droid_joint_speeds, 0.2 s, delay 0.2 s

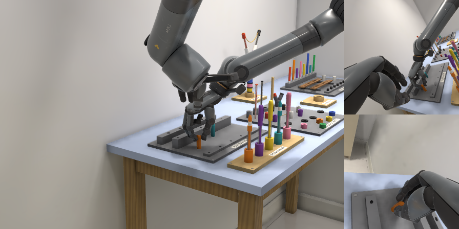R joints 26 23 -50 61 42 -28 -5, 584 -122 42, 0 0 -100, 79 61 0, 9, tips 17 35 124, 25 62 124, 6 60 125, -13 41 67. L joints 49 63 -85 93 -160 -19 -129, 487 87 207, 17 -48 -86, -50 71 -50, 14, tips 17 -32 124, 25 -62 124, 6 -62 125, -14 -63 121. Torso joints 889. Camera -12 1062 491, 48 -83 -28, -87 -50 -1

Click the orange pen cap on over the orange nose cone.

[0.00, 0.00, 0.00, -0.01, 0.00, 0.00, 0.00, 1.00, 0.005, 0.009, -0.007, -0.001, 0.006, -0.007, 0.000, 0.011, -0.007, 0.001, 0.000, -0.006, 0.00, 0.00, 0.00, 0.00, 0.00, 0.00, 0.00, 0.86, 0.000, 0.000, 0.000, 0.000, 0.000, 0.000, 0.000, 0.000, 0.000, 0.000, 0.000, 0.000, 0.000]
